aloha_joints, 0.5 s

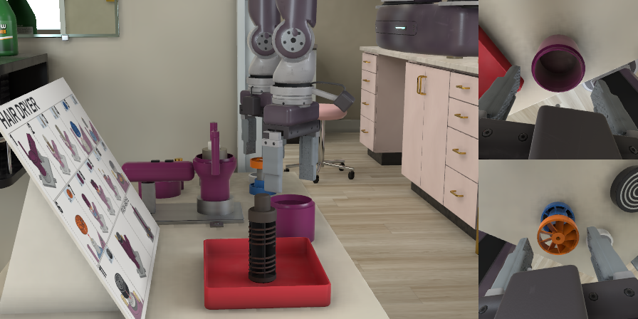R joints -3 39 47 94 2 0 -39, 357 -176 89, 0 0 -100, 64 -77 0, 72. L joints -10 28 60 88 3 3 -33, 343 137 102, 0 0 -100, -64 -76 0, 94. Torso joints 822. Base. Camera 499 1253 361, -6 -98 -20, -100 7 0
[-0.179, 0.492, 1.054, 1.537, 0.048, 0.052, -0.569, 1.00, -0.044, 0.680, 0.827, 1.635, 0.041, -0.006, -0.689, 0.77, 0.822, 0.000, 0.000, 0.000]

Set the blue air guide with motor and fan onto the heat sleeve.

[-0.180, 0.490, 1.056, 1.539, 0.049, 0.049, -0.569, 1.00, -0.047, 0.953, 0.763, 1.512, 0.002, -0.097, -0.648, 0.77, 0.821, 0.000, 0.000, 0.000]
